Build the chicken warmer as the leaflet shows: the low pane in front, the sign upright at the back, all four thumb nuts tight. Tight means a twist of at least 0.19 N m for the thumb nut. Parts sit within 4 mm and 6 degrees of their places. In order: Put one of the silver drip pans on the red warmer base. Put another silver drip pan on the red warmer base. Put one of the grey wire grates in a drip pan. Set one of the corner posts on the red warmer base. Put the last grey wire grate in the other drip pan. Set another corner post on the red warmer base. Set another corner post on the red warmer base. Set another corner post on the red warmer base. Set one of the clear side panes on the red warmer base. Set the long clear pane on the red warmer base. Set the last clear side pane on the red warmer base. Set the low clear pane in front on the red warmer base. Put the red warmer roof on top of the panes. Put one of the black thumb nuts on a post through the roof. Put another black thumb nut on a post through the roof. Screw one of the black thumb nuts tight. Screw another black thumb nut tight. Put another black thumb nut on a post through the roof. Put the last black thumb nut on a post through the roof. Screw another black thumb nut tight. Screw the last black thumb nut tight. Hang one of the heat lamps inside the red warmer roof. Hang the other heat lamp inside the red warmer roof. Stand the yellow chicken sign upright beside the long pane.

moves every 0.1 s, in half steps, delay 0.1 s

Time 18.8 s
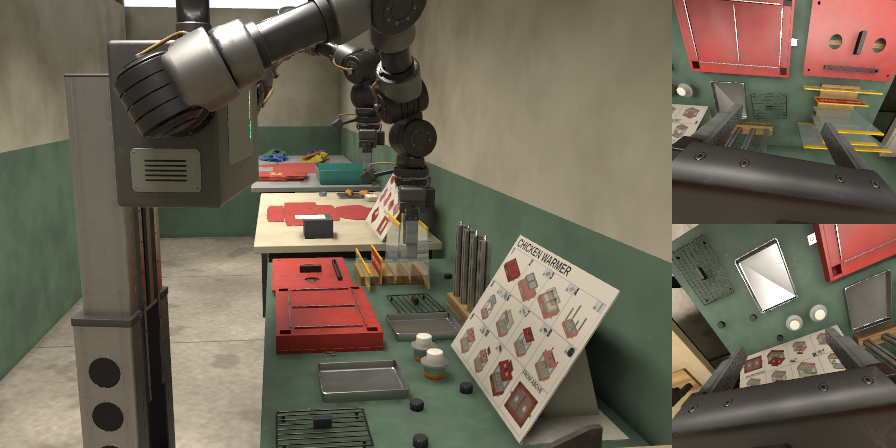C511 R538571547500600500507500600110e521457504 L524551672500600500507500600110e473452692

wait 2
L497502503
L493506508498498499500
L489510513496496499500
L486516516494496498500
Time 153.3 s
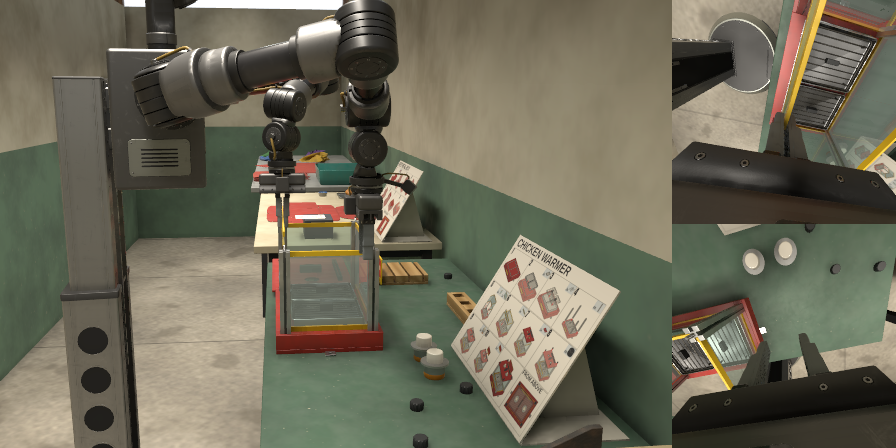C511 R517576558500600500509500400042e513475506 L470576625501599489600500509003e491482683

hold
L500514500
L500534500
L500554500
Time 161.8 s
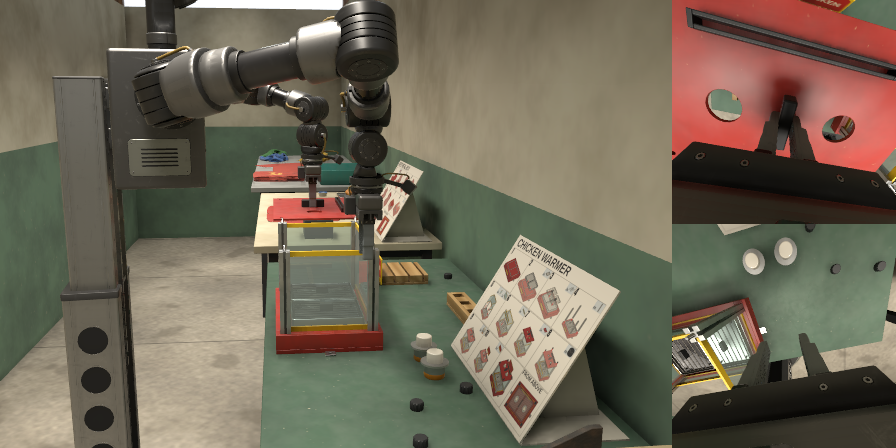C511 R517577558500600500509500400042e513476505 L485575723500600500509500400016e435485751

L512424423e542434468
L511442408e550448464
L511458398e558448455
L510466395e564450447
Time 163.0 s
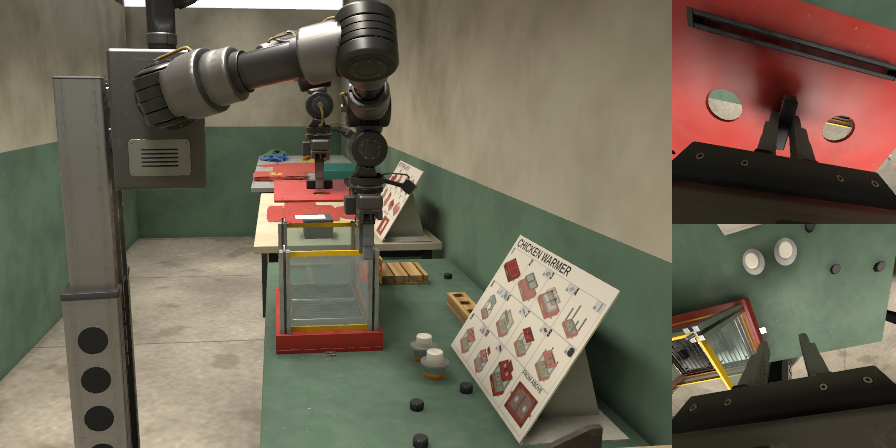C511 R517577558500600500509500400042e513476505 L492558660500600501510501400016e474464713

L510528399e557520408
L508532401e553526407
L508534405e545528412
L505532423e533526425
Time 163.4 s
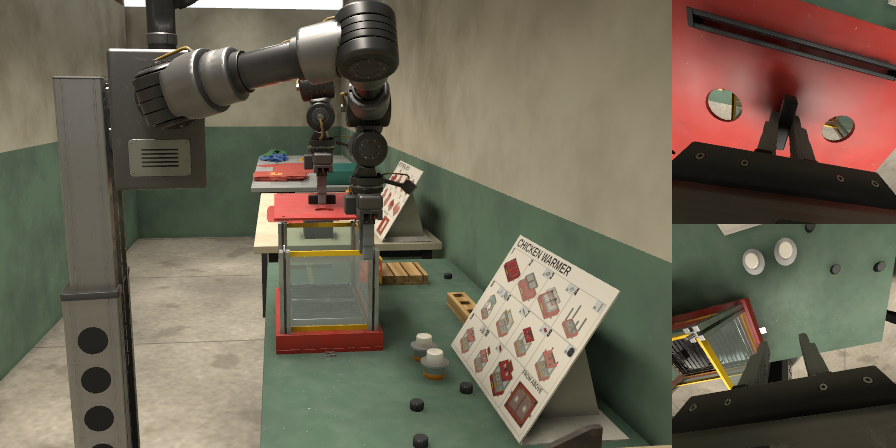C511 R517577558500600500509500400042e513476505 L494566639500600500509500400016e486470693

L503528441
L503520458
L503516471
L500508486
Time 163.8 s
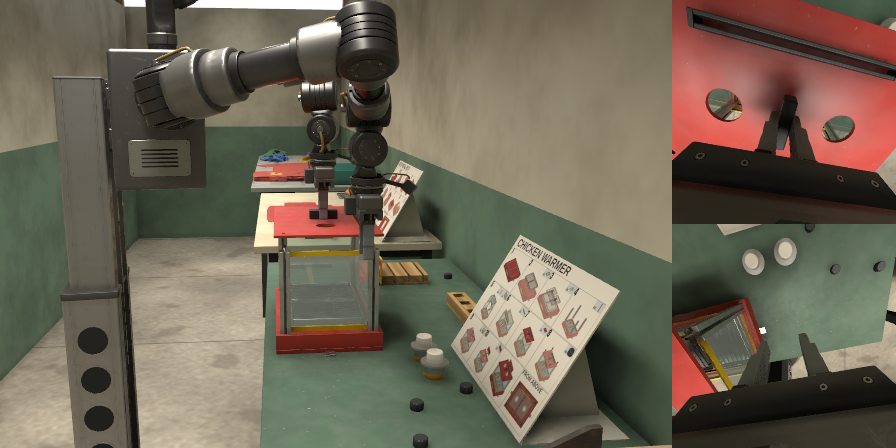C511 R517577558500600500509500400042e513476505 L495572629500600500509500400016e490475683

L498500496
hold
hold
hold
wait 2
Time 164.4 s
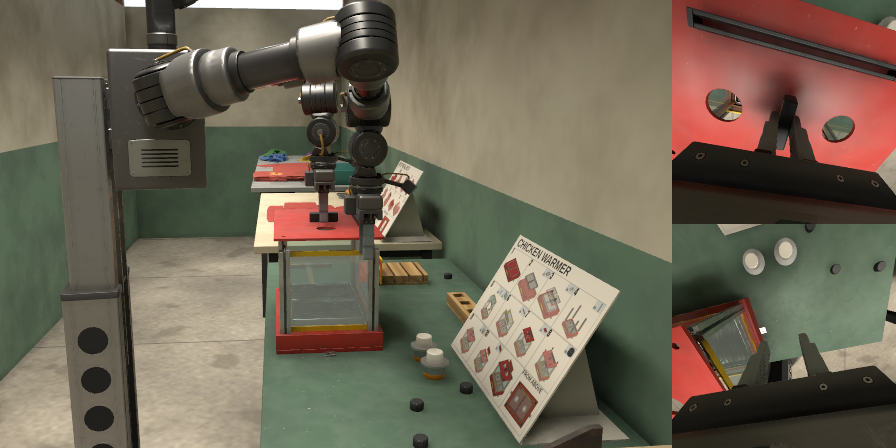C511 R517577558500600500509500400042e513476505 L494572628500600500509500400016e490475682

hold
L497504500
L497512500
L497514500
L500510500
L500508500
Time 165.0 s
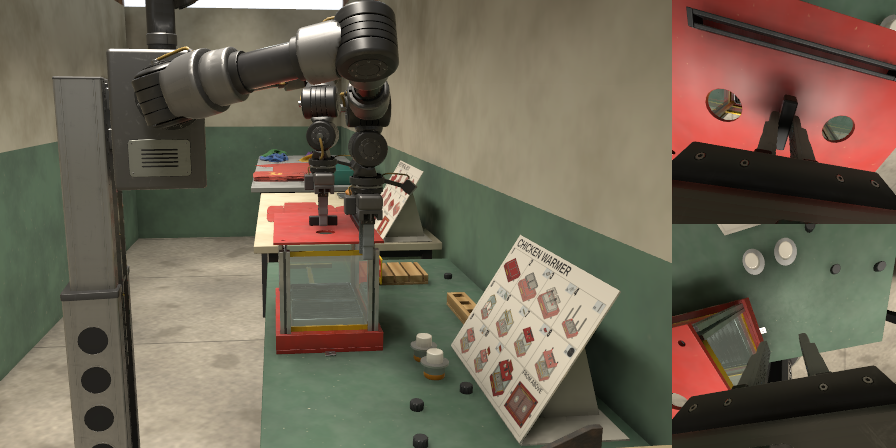C511 R517577558500600500509500400042e513476505 L494575628500600500509500400016e491478682

L498506499
L497502500
hold
hold
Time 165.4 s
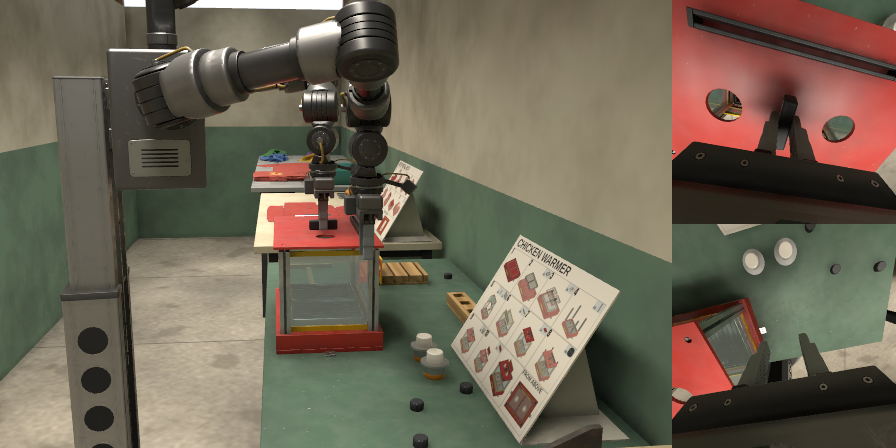C511 R517577558500600500509500400042e513476505 L494577628500600500509500400016e491479682

hold
L500502500
L500508500
L498508499
L498506499500500500518
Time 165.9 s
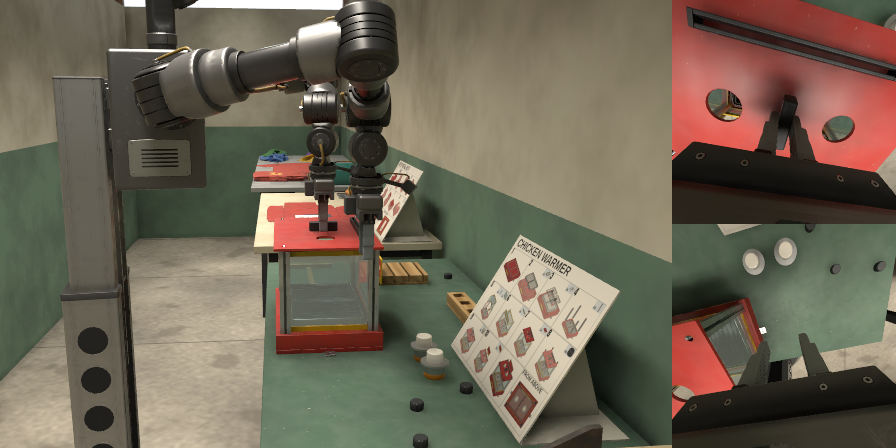C511 R517577558500600500509500400042e513476505 L494579628500600500509500400016e491480682

hold
hold
hold
L500498500
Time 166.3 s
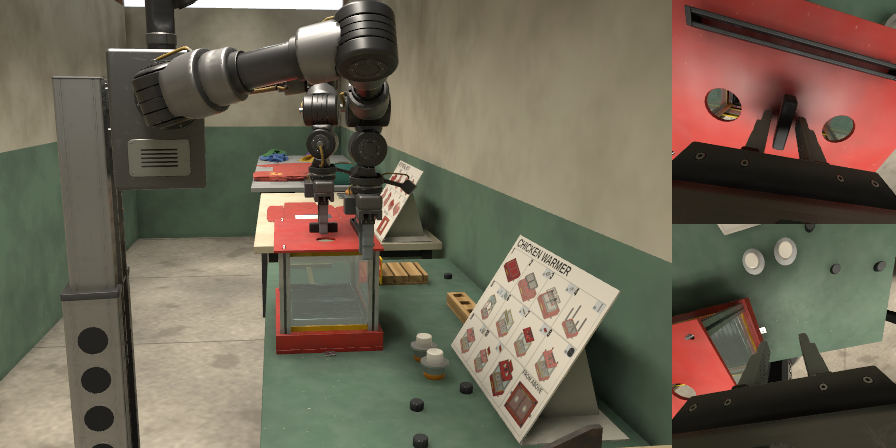C511 R517577558500600500509500400042e513476505 L494579628500600500509500400034e492481681

L499478502
L502456501
L509444501
L522442501500498500507
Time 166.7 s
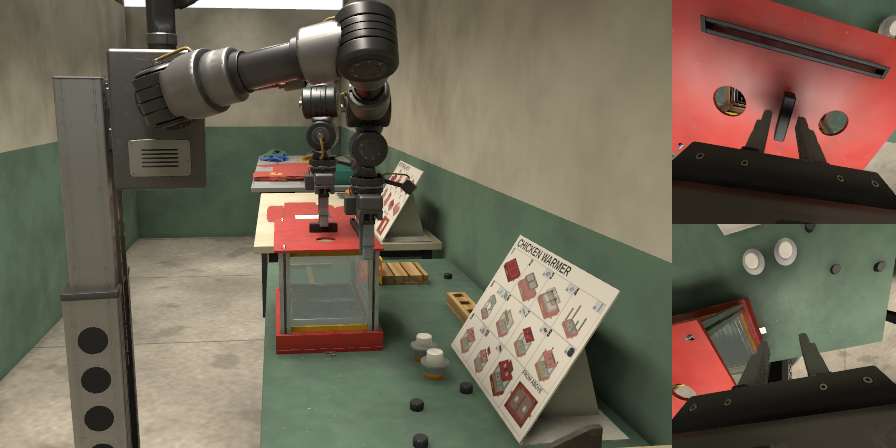C511 R517577558500600500509500400042e513476505 L495572628500600500509500400034e490475683

L550446501e489458495
L578458503e492464487
L597480502500496500500e501488478
L601504502500492500500
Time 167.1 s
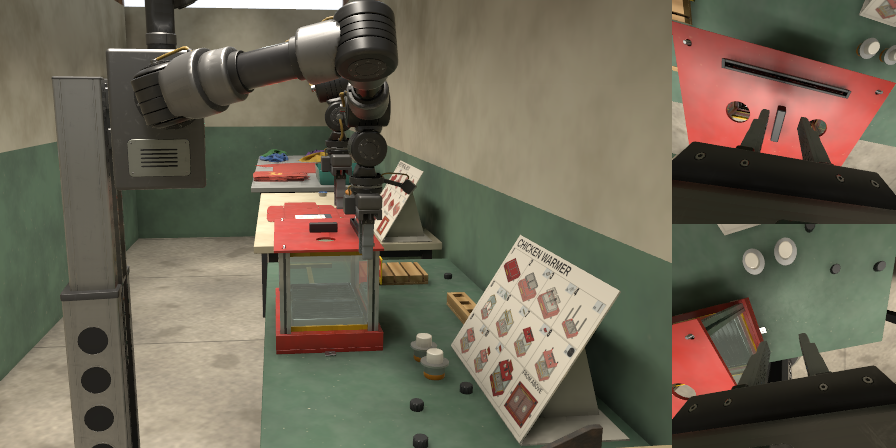C511 R517576558500600500509500400042e513476505 L510563629500600500511500401041e489469681

L599526501500490500500
L597544502501488498500
L586560499501488498500
L573572497500488497500
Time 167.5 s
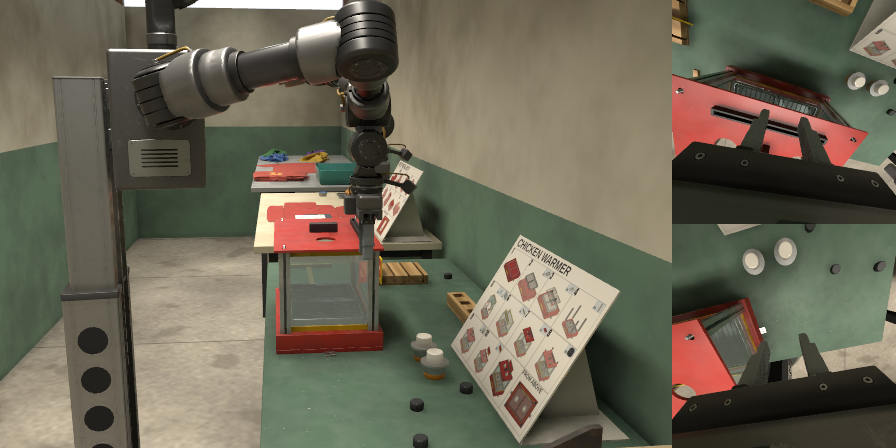C511 R517577558500600500509500400042e513476505 L530571629499600500519500402041e492477671

L551586497500488497500
L532588496501490498500
L515576496501492498500
L505552496
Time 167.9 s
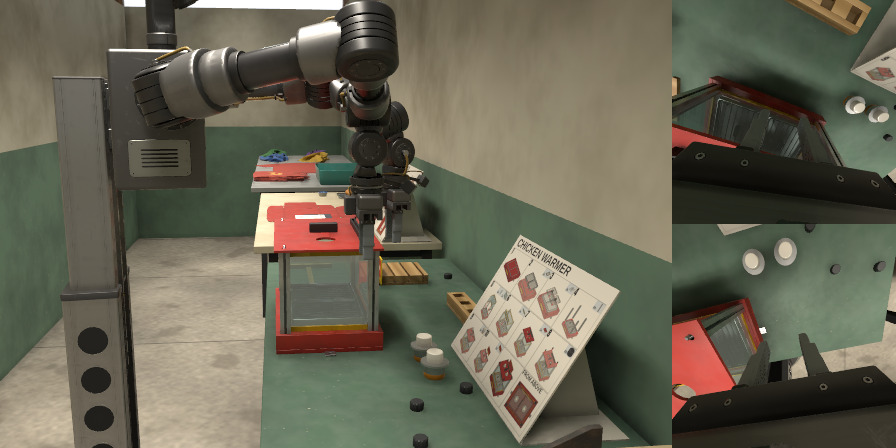C511 R517577558500600500509500400042e513476505 L538588628499600500526501404041e494492662

L500528497500498497500
hold
hold
hold
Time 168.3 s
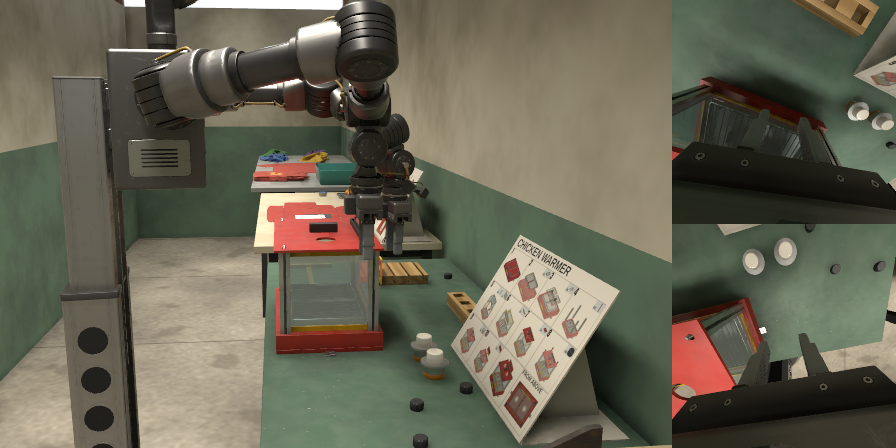C511 R517576558500600500509500400042e513476505 L538591628500600500527500404041e494494662

B501500497
B505500488
B511500475
R502502497 L502500497 B516499463
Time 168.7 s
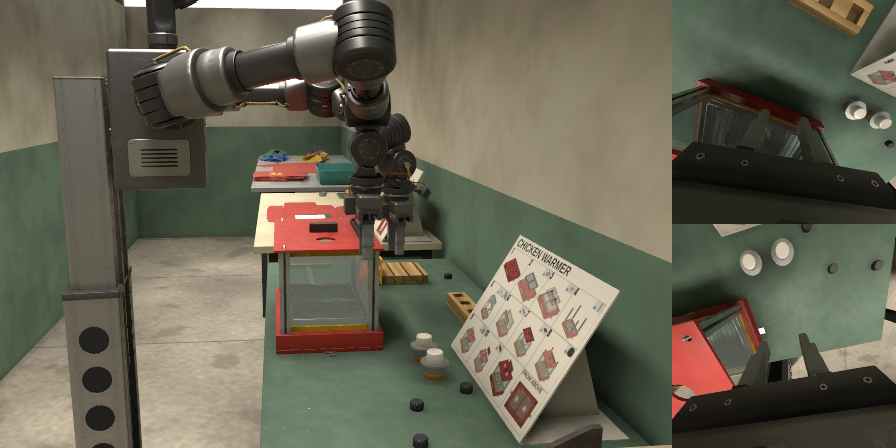C511 R517576554500600500506500400042e512476502 L541591623501600500524500403041e499494659

B521499452
L503502495 B525499444
R499500497 B529498435
B531498428
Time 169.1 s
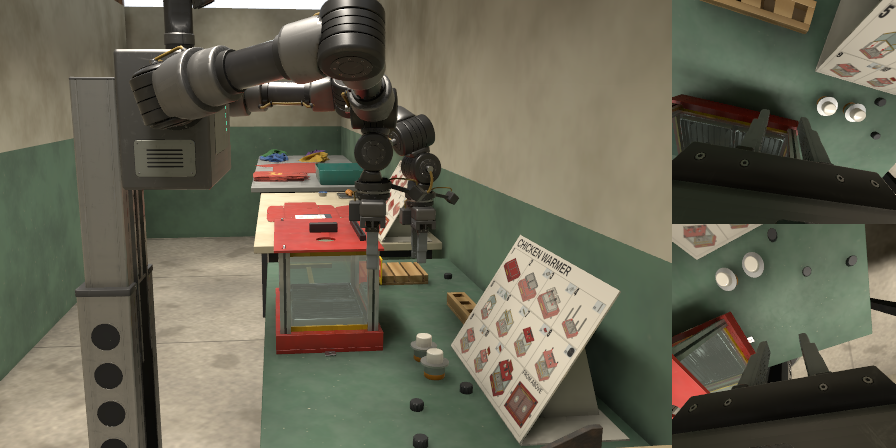C511 R519577535500600500489500401042e504476484 L555591598500600500507500400041e519495641

L499500497 B532498427
B533498427
B533498426
B530498430
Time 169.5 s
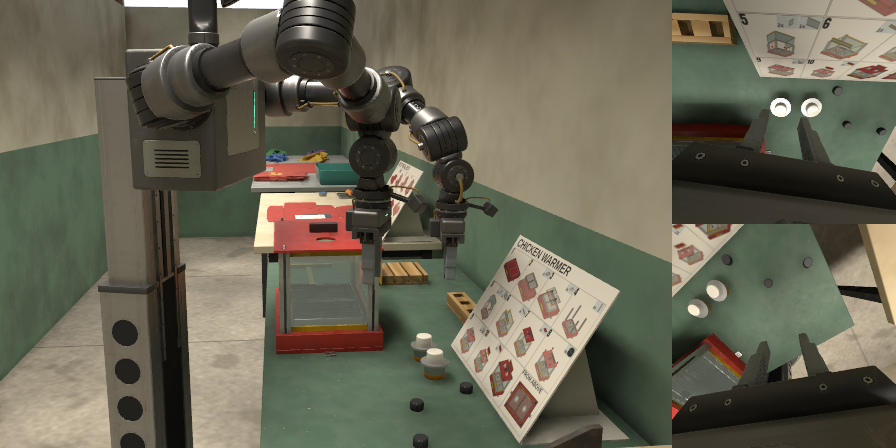C511 R517577510500600500467500406042e491476464 L565592564500600500484500401041e540495614

B527498436
L498498502500500500500 B524498444
B520499456
R500498504 B515499468
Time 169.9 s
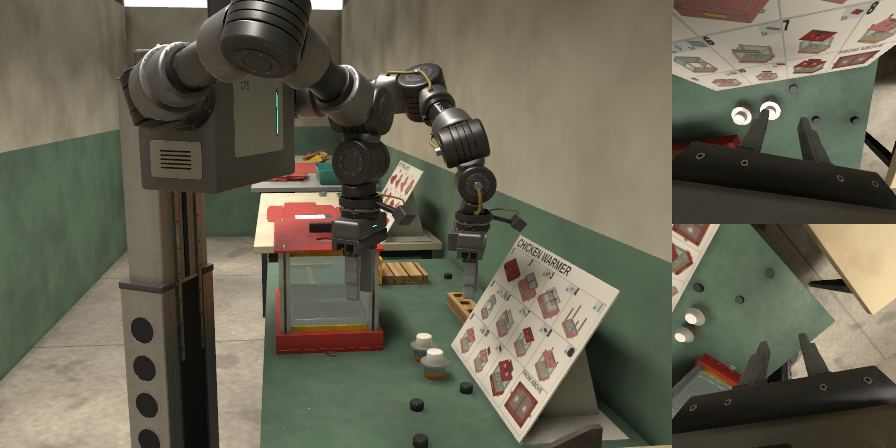C511 R510577491500600501451501413042e477476451 L567592536500600500467500405041e551495590

B509499479
L500498506
R498498504 L500496506
hold
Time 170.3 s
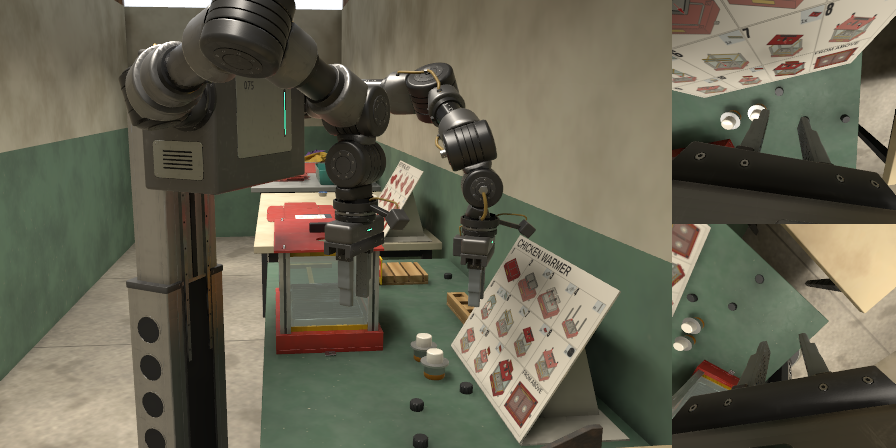C511 R509577488500600500448500415042e474476448 L568592531500600500464500407041e553495585

hold
hold
L500502498
hold
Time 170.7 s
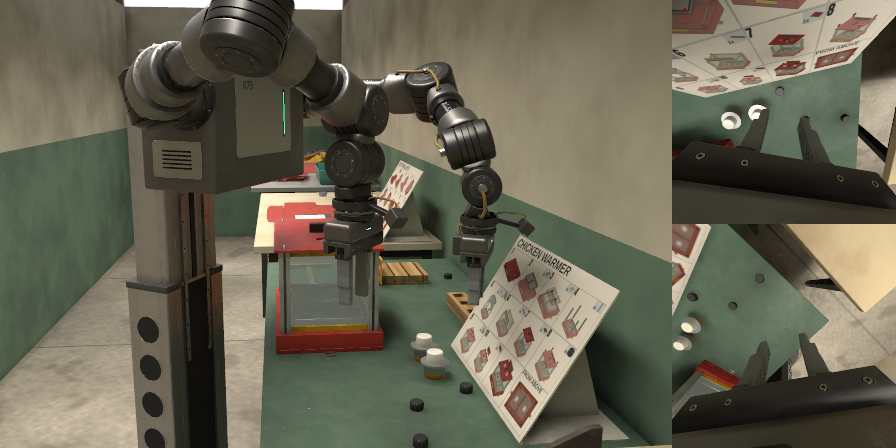C511 R509577488500600500448500415042e474476449 L568592531500600500464500407041e553495585

R500498502
hold
hold
hold
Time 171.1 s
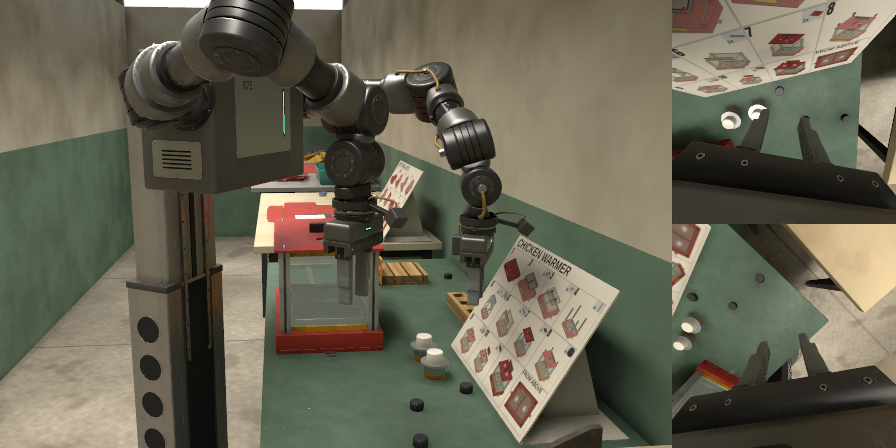C511 R509576488500600500448500415042e474476449 L568591531500600500464500407041e553495585

R500504500 L500504500
R500518500e500518500 L500518500e500518500
R500534500e500536500 L500534500e500536500
R500546500e500546500 L500546500e500546500
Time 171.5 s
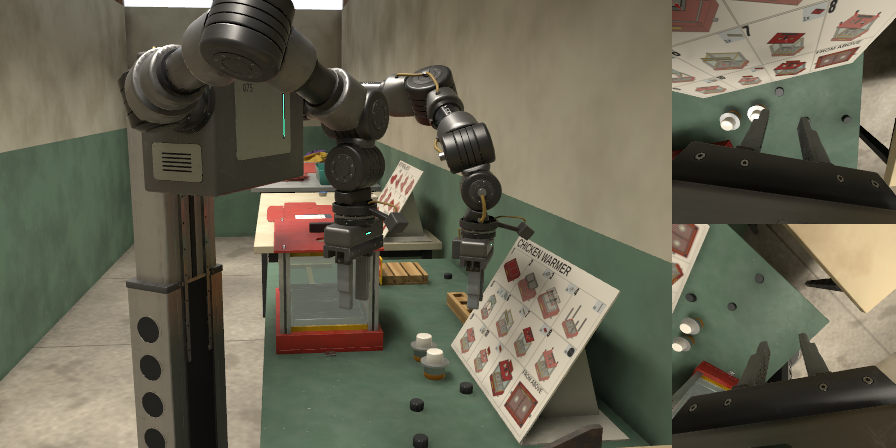C511 R509581488500600500448500415042e474480449 L567596531500600500464500407041e553499585

R500550500e502548500 L502550500e500546500
R500550500e502548500 L500548500e500546500
R500538502e498540500 L500536500e500540500
R498522502e496526500 L498522500e502526502
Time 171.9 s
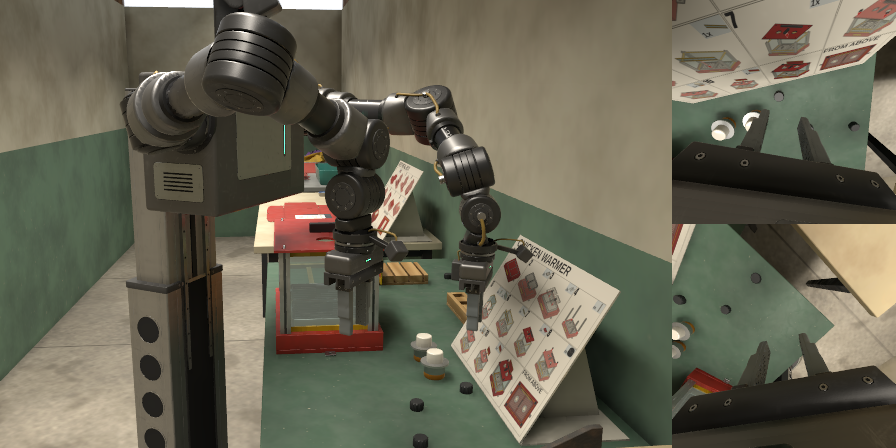C511 R509591488500600500448500415042e475490449 L568606531500600500464500407041e553508585

hold
R500498500
hold
hold
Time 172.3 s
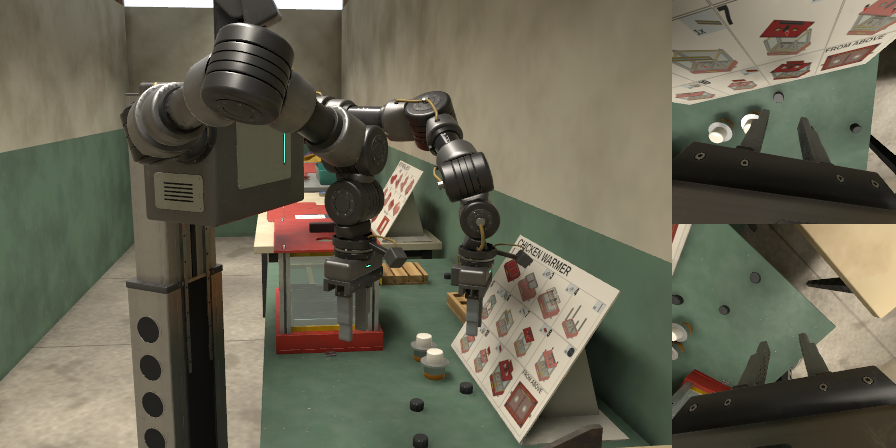C511 R509591488500600500448500415042e474491449 L567606531500600500464500407041e553510585

hold
R508508506500494500500 L498514504500496496500
R516516513500486500500 L496530508498492492500
R527526523500478500500 L494548512496486486500
R535532529500472500500 L496558512495482482500
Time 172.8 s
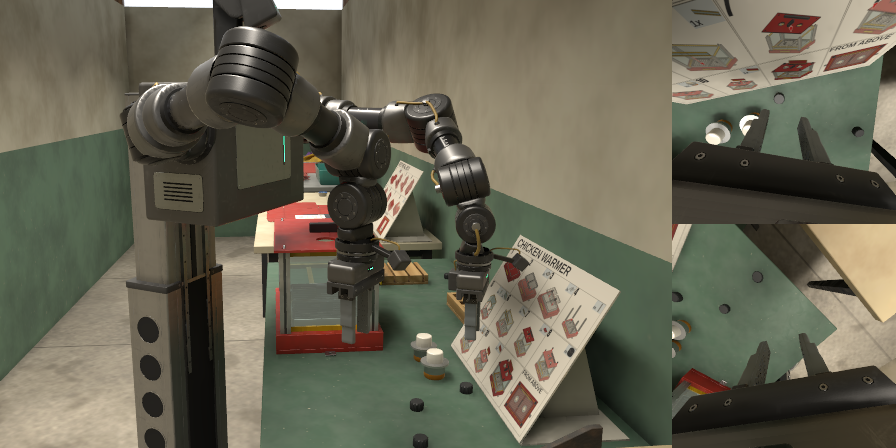C511 R511594490500600500454500411042e478493451 L567611532504600499468501405041e554513587

R539536531500468500500 L494564512495482482500
R537538529500468500500 L496558508495484484500
R535536529500468498500 L498544506496488488500
R533532527500470498500 L500528502496492490500
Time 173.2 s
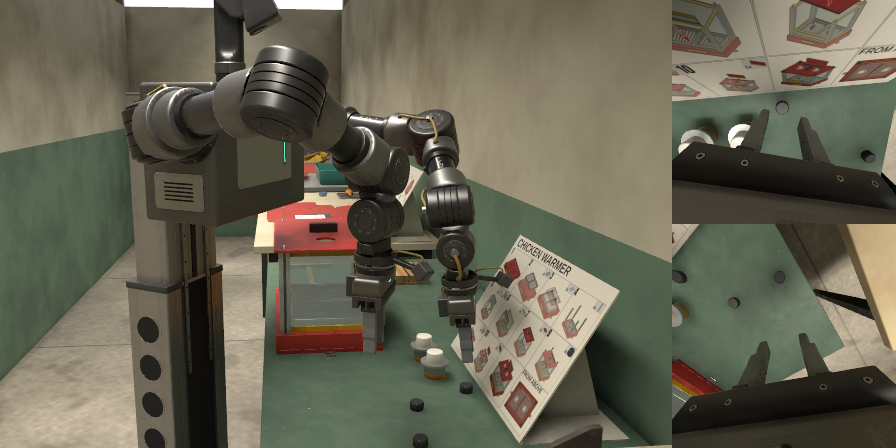C511 R519602496499600500476500403042e488499458 L566624534517599497480501402041e554522587

R527524521500478500500 L500514502
R518516515500486500500 L500506500
R508508508
hold
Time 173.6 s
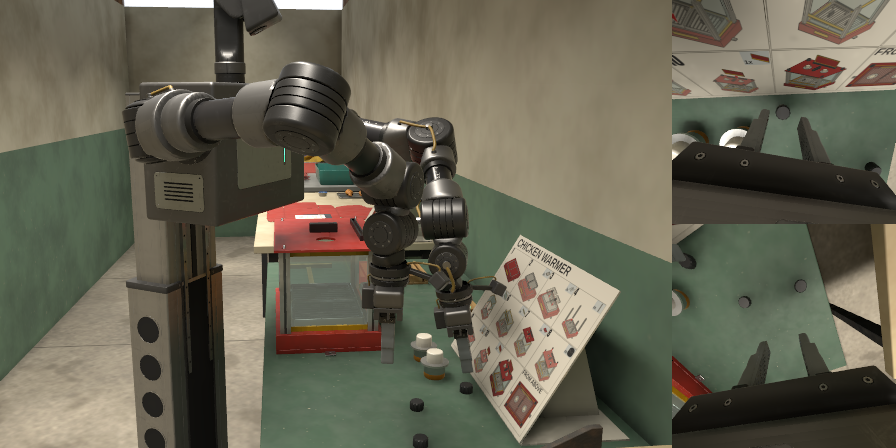C511 R524606500500600500490500400042e492502462 L566626535520598496483500402041e554523587

hold
hold
L498514502
L498530502500498500500
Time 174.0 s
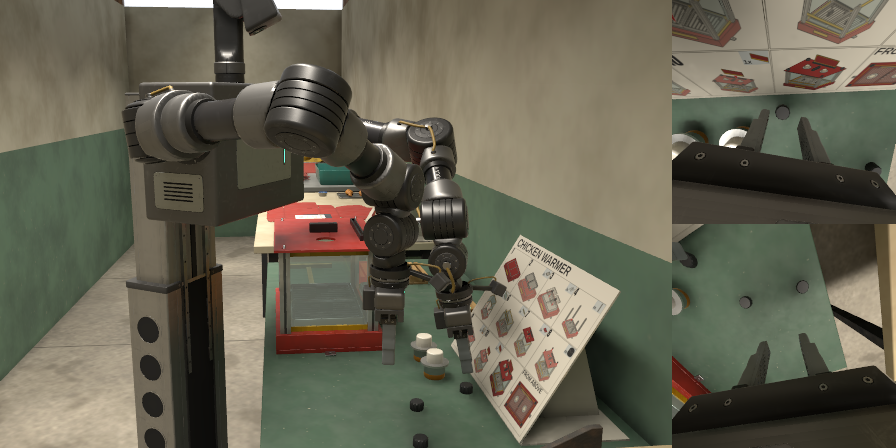C511 R524607500500600500490500401042e492502462 L566627535520598496483500402041e554524587

L498542500e490544498
L500542500e490552500
L498536500e490540500
L500526502500500500460
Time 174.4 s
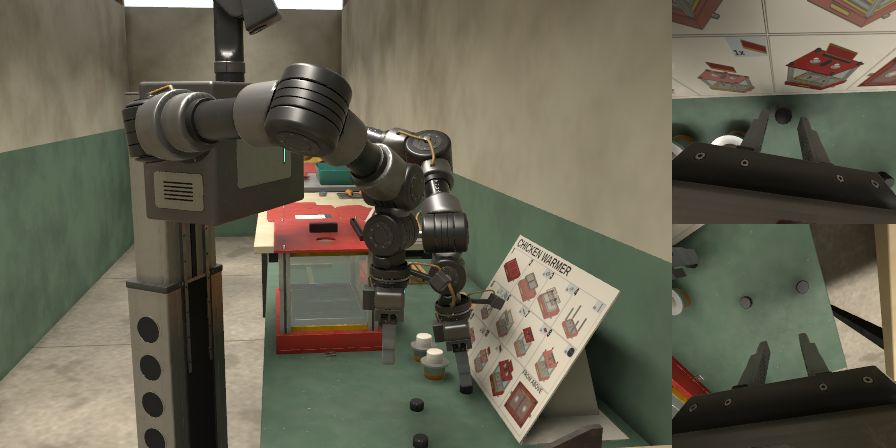C511 R524607500500600500490500401042e492502462 L566635535520598497483500401041e551533587

L498514500
L500506500
hold
hold
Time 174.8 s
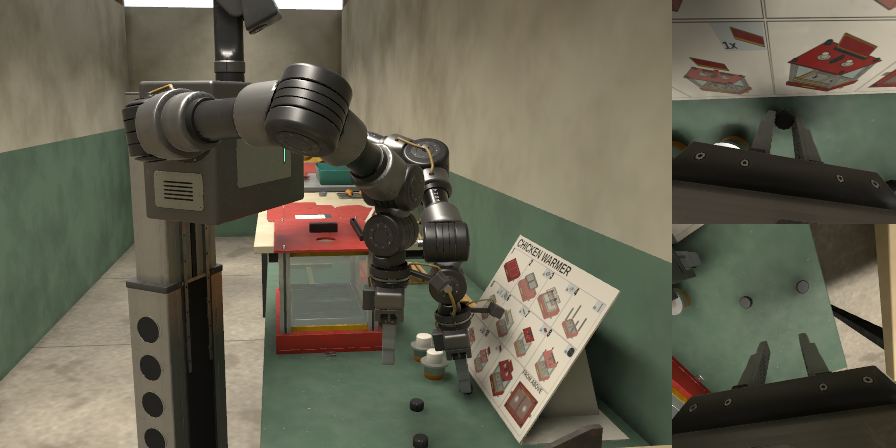C511 R524606500500600500490500401042e492502462 L566638535520598497483500401025e551534587

hold
L498498500
L498480502500496500500
L498454506500492500500
L499426518500484502500
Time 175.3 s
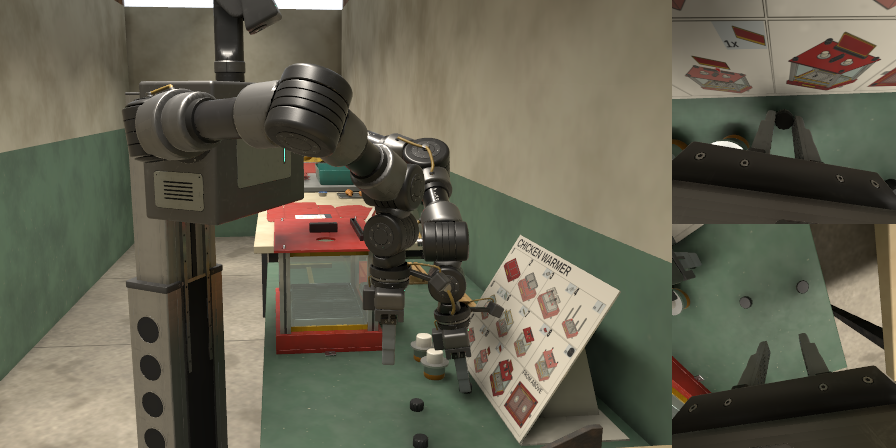C511 R524607500500600500490500401042e492502462 L566635535520598497485500401025e553531588

L497410532500478502500
L502408550502474502500
R502500502500498500500 L506414564502472502500
R510506512500492500500 L512424574500472502500e538432559
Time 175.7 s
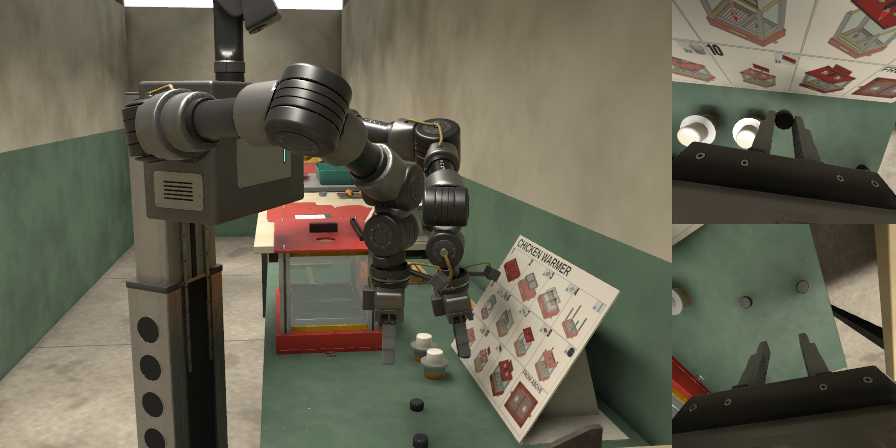C511 R524607500500600500490500400042e492502462 L566616543519598500502500400025e561519597

R521514523500486500500 L517430582500474502500
R531524537500478500500 L519434587502474502500e526416561
R542532549500472500500 L521438589502472502500e522424565
R544540551500468498500 L521438591502472500500e516424568
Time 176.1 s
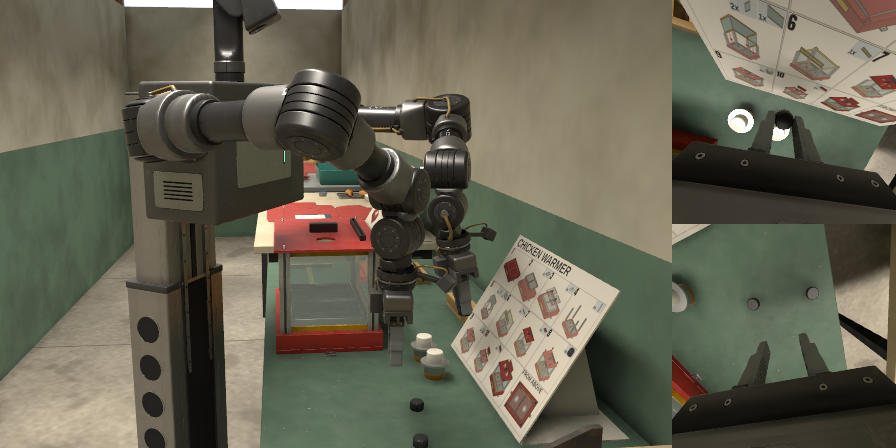C511 R530610506500600500503500400042e499506469 L569602560519598503521499402025e567503611

R543548547500468498500 L521440591502472500500e512430572
R533554539500468498500 L519442589502472500500e508438574
R525554529500472498500 L519448583502474500500e506454574
R517544517500478498500 L516460566502480500500e500456554
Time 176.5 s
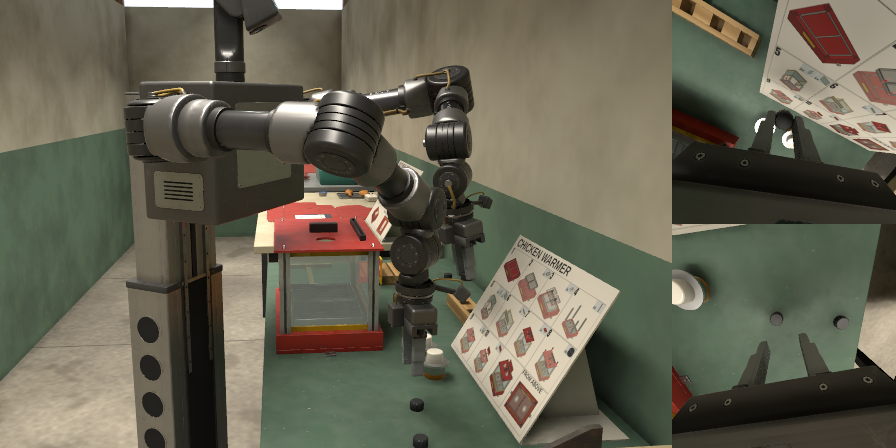C511 R538621515500600500526500403042e506514480 L574589579518598508540500408025e569490627

R508532508500486500500 L509474544502486500500e495460532
R502518502500492500500 L503486522e497476516
R498508500 Le498492504
L500498500
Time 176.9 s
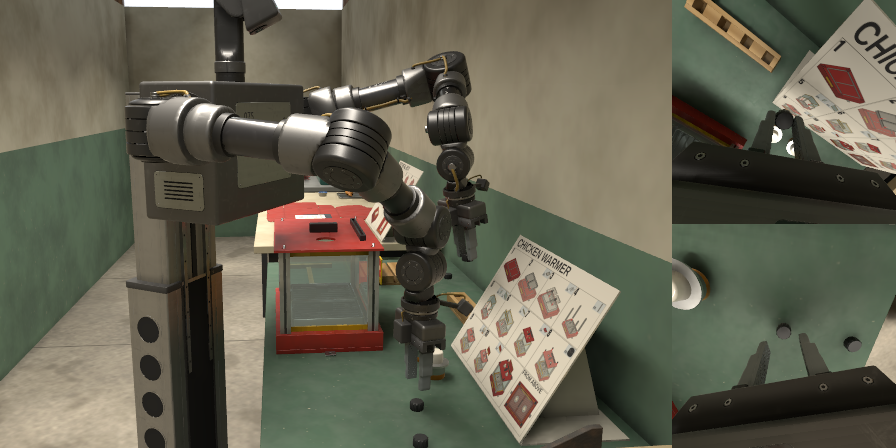C511 R539627517500600500535500406042e507517483 L575584587518598510548500412025e569485631

hold
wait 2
L500500500
hold
L502500498
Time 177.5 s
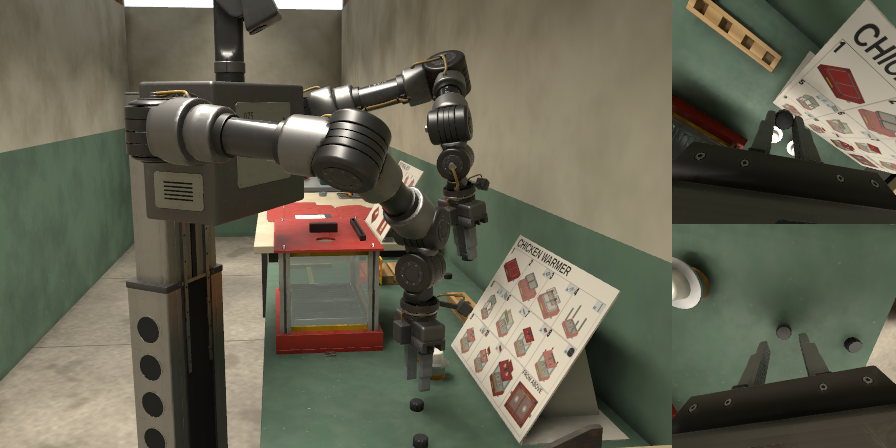C511 R539627517500600500535500406042e507517483 L575584587518598510548500412025e569485631

R500500500
L500500500
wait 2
R500514500 L500500500
R500530500
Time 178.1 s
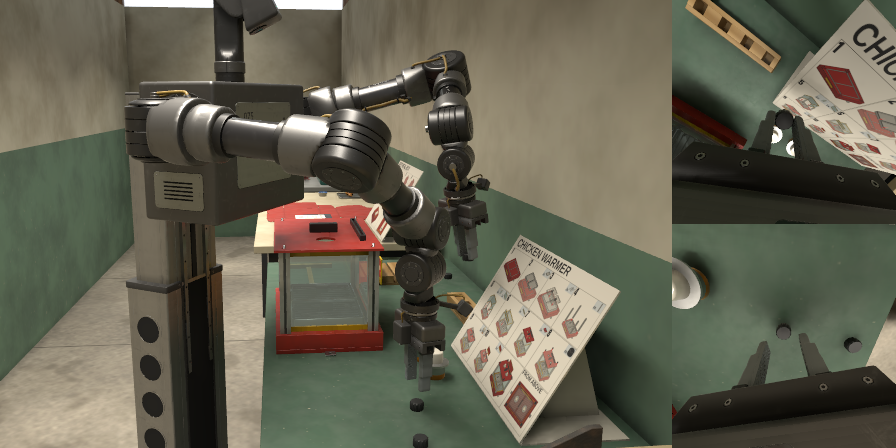C511 R539627517500600500535500406042e507518483 L576584587518598510548500412025e569485631

R500540500e496544502
R500542500e492554498
R500536500e490546496
R498528498e494534500
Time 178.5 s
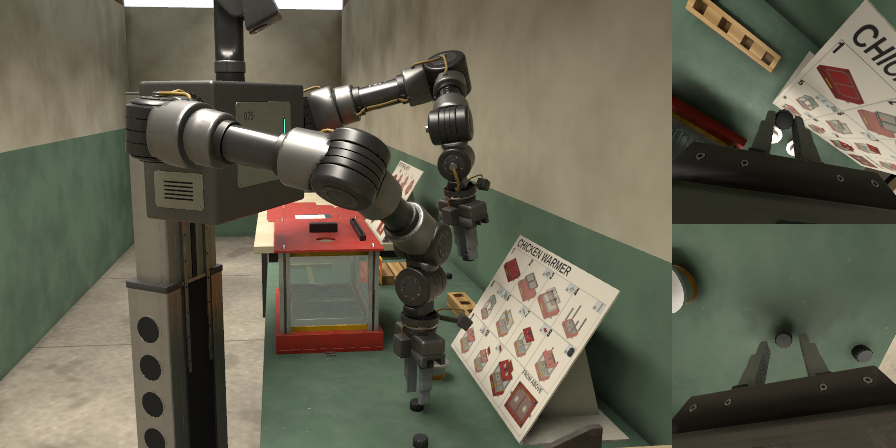C511 R540636517500600500535501406042e506528483 L576584587518598510548500412025e569485631

R500514500e496518500
R500504500
hold
R498500500498500500460
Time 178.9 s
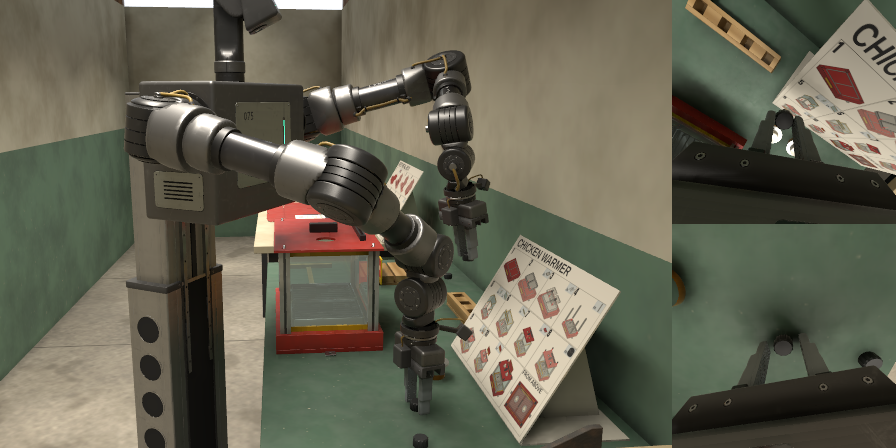C511 R540638517500600500535500406042e506530483 L576584587518598510548500412025e569485631

hold
hold
hold
hold
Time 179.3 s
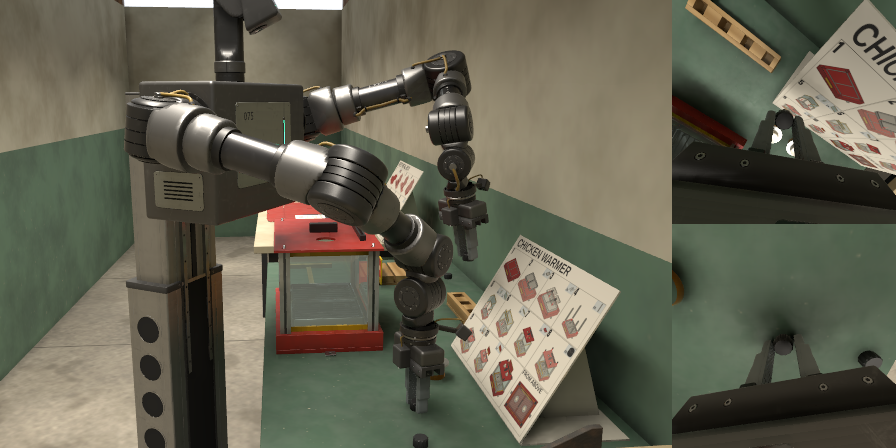C511 R539638517500600500535500406025e506530484 L576584587518598510548500412025e569485631

hold
R500496500
R500478500500496500500
R496456502500490500500
R486436504500478500500
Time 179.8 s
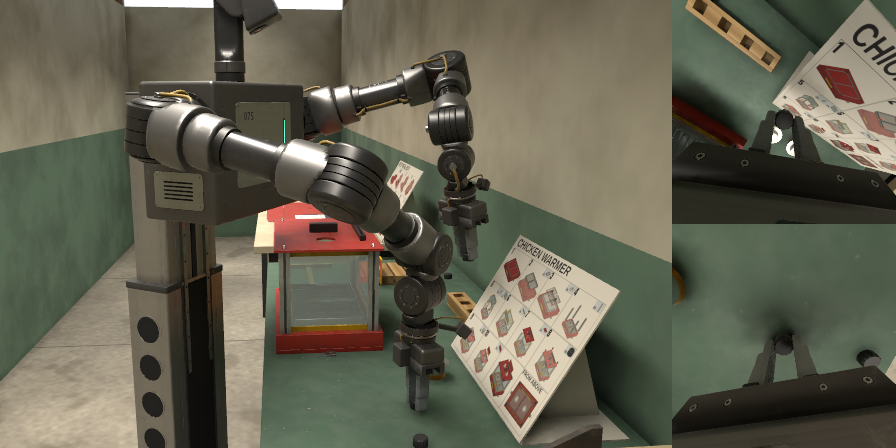C511 R539635517500600499537500407025e506526482 L576584587518598510548500412025e569485631

R472424507502468500500
R462420509500462500500
R454424511500462500500
R448426516500462502500
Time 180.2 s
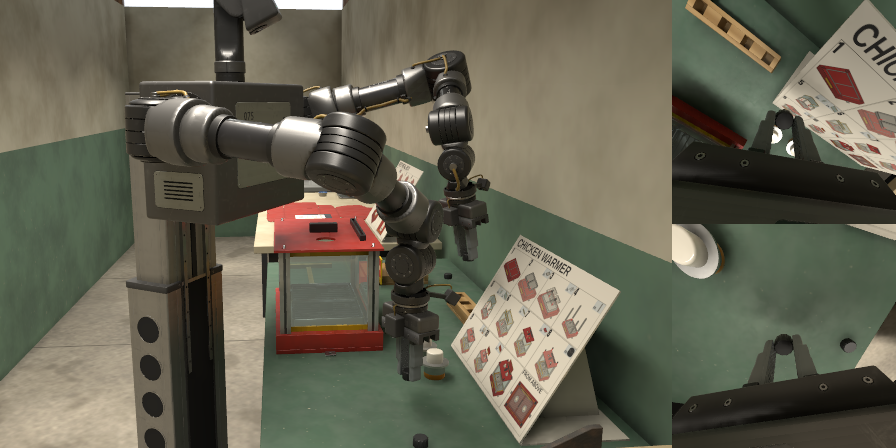C511 R533619519501600500558499419025e504513477 L576584587518598510548500412025e569485631

R444430516500462502500
R442434516500462502500e490438490
R442440516500464502500e492442498
R454454511500472502500
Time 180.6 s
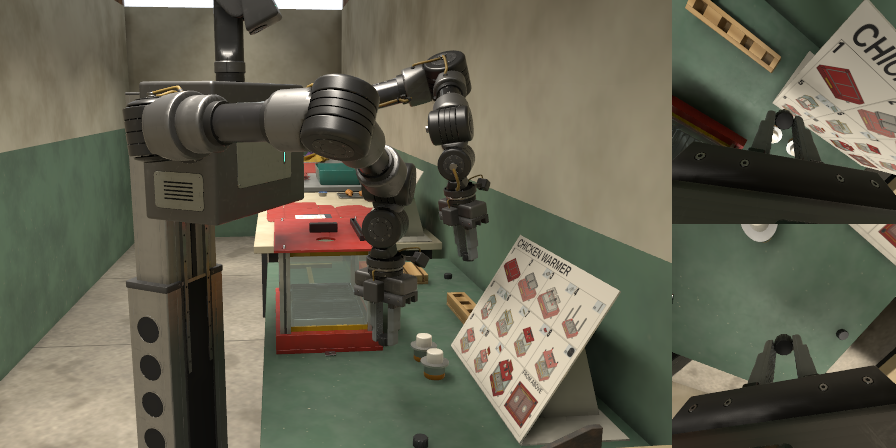C511 R522605522501600500578499438025e502500475 L576584587518598510548500412025e569485631

R468468509500480502500
R484484505
hold
hold
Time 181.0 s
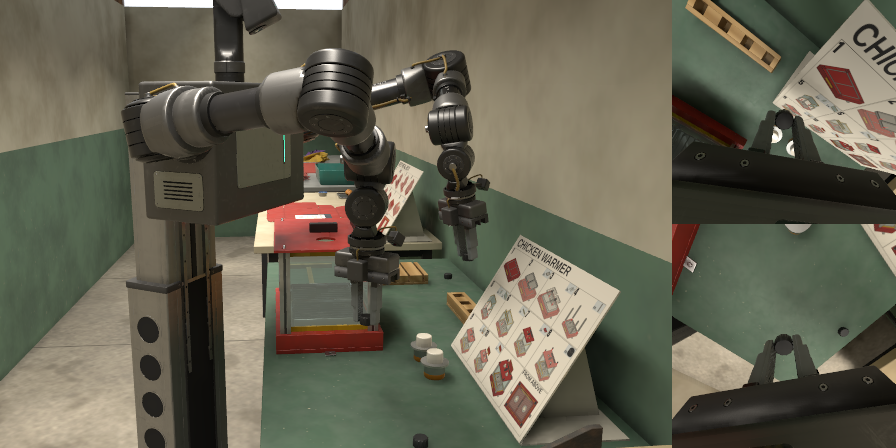C511 R516599524500600500585500448025e501496475 L576584587518598510548500412025e569485631

hold
hold
B496500504
B484500517
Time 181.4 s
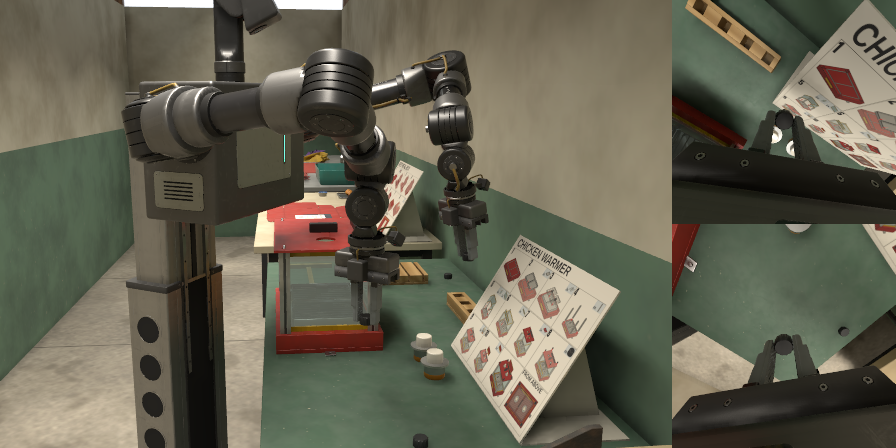C511 R516599524500600500586500448025e502496475 L575584588517598510548501413025e568485633

B469499531
R494494510 L492496512 B456499539
B450499544
B450499546
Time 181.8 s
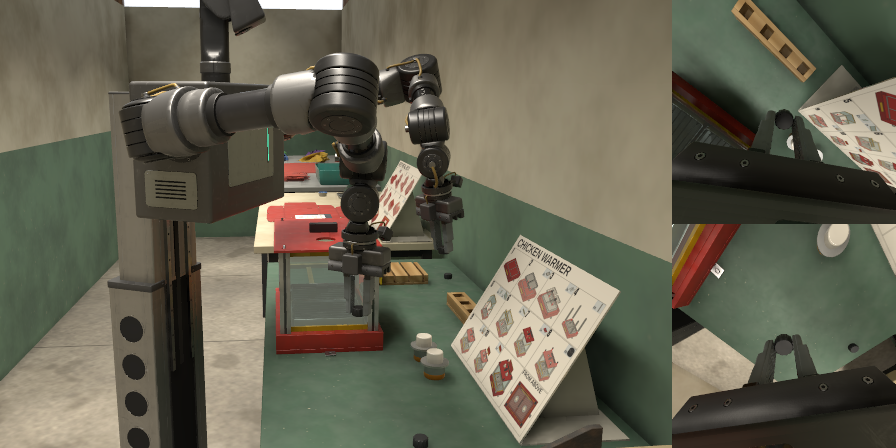C511 R509599543500600500592500461025e501496492 L558585615516598512560501420025e544485657

B458500539
B470501526
L512506492 B487501510
hold
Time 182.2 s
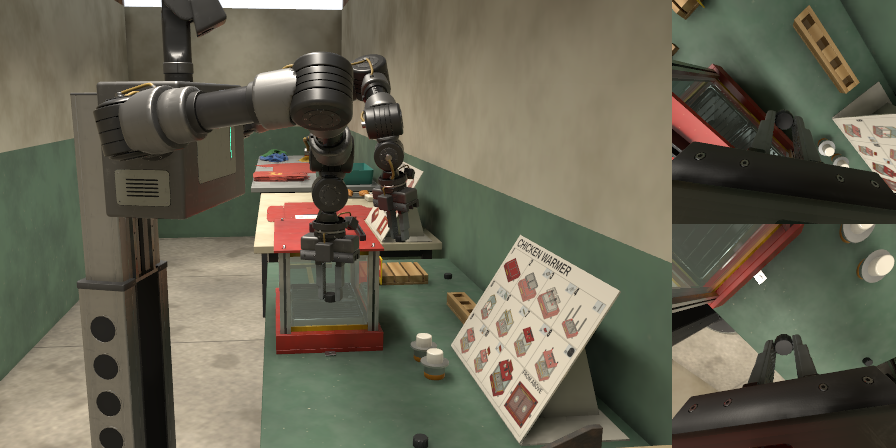C511 R499599555501600500595499469025e497496503 L542584630515598513567500426025e526485671

R505504495
hold
hold
hold
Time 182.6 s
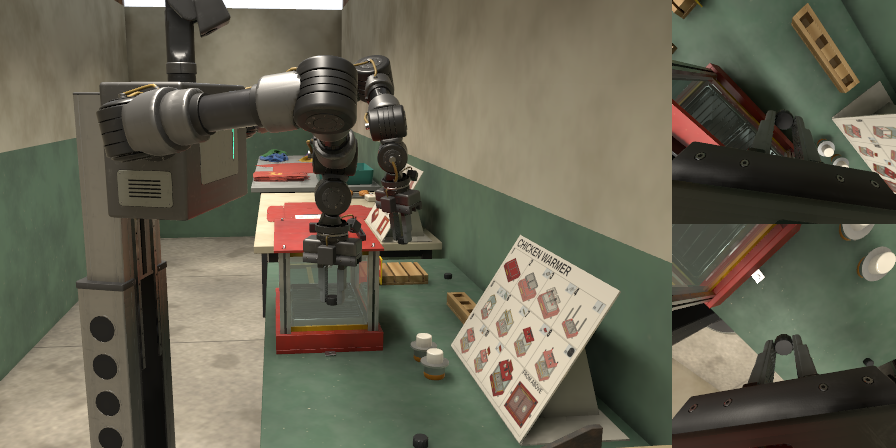C511 R500599554500600500595500468025e497496503 L543584629515598514567500425025e526485671

hold
hold
hold
hold
